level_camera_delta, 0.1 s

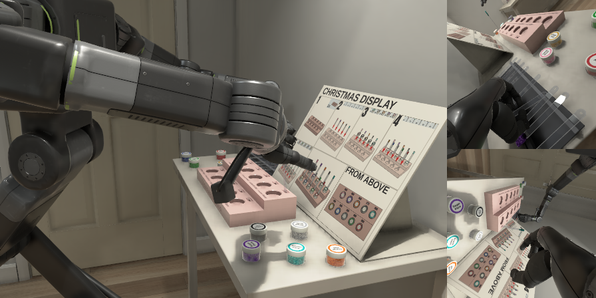R 126 189 613, 77 50 41, -47 0 89, 27, tips 15 18 124, 15 76 125, 6 43 74, -10 40 66, -22 39 60. L 151 355 1217, 0 100 0, -6 0 100, 0, tips 18 -35 106, 19 -56 107, 7 -43 73, -10 -40 64, -21 -39 58. Base. Camera 367, 0 26 96, 100 0 0

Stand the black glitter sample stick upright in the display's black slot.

R500500500500500500499t500500500i500500500m501500500r500500499l500500500 L500496500500500500499t501497499i500502499m500500497r500500497l501500498 B500500500
